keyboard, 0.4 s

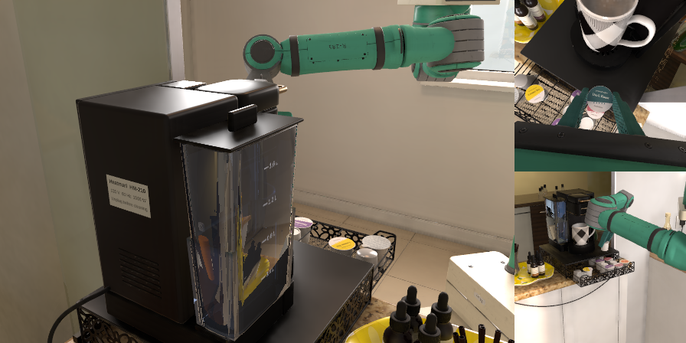R -10 348 788, -7 90 -43, -99 -1 16, 48. Camera 490, 0 35 94, 100 1 0

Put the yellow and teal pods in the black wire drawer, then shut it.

> d40 f1 w2 q17 x5
